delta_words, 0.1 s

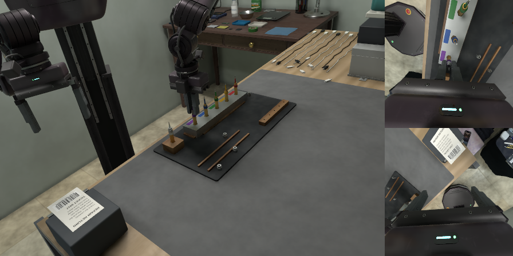R -348 319 594, 12 99 -13, -98 10 -15, 110. L -57 453 810, 0 100 0, 84 0 -54, 12. Base. Camera 539, -7 54 84, 99 13 0

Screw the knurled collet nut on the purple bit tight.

R right 0 L down 1 cw 27 close 3 B500500500
